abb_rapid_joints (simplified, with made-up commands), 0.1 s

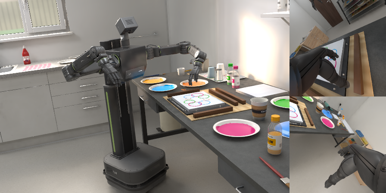R joints 140 93 -113 105 87 -81 13, 444 -469 252, 0 0 -100, 100 0 0, 81, tips 13 -10 103, 18 89 104, 3 90 105, -11 90 102, -24 88 86. L joints 94 59 -98 97 121 -61 -56, 500 209 94, 0 0 -100, -11 99 0, 75, tips 13 5 104, 20 -83 105, 5 -83 105, -8 -34 55, -18 -33 50. Torso joints 631. Base. Camera 1704 -1477 645, -68 67 -29, 72 69 -9
T_ROB_R: MoveAbsJ [140.4,92.5,-112.8,105.2,86.9,-81.1,13.1], v10, fine, tool0;
T_ROB_R: g_MoveTo 80.6;
T_ROB_R: Set_thumb [12.6,-10.4,103.3];
T_ROB_R: Set_index [17.7,89.0,104.3];
T_ROB_R: Set_middle [3.3,89.6,105.3];
T_ROB_R: Set_ring [-10.5,89.9,102.2];
T_ROB_R: Set_little [-23.7,87.8,85.8];
T_ROB_L: MoveAbsJ [93.7,59.3,-98.4,96.9,121.0,-60.8,-55.6], v10, fine, tool0;
T_ROB_L: g_MoveTo 75.5;
T_ROB_L: Set_thumb [12.7,4.8,104.4];
T_ROB_L: Set_index [20.0,-83.3,105.1];
T_ROB_L: Set_middle [5.2,-83.3,105.4];
T_ROB_L: Set_ring [-8.4,-33.9,55.2];
T_ROB_L: Set_little [-18.1,-32.5,50.4];
Set_torso [631.4];
Set_base [0.0,0.0,0.0];

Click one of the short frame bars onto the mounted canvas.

T_ROB_R: MoveAbsJ [140.4,92.6,-112.8,105.3,86.9,-81.1,13.1], v10, fine, tool0;
T_ROB_L: MoveAbsJ [91.9,53.5,-99.3,93.6,122.5,-60.8,-60.8], v300, fine, tool0;
T_ROB_L: g_MoveTo 75.7;
T_ROB_L: Set_thumb [12.9,4.8,104.3];
T_ROB_L: Set_index [19.9,-83.5,105.0];
T_ROB_L: Set_middle [5.1,-82.6,105.6];
T_ROB_L: Set_little [-17.9,-32.5,50.6];
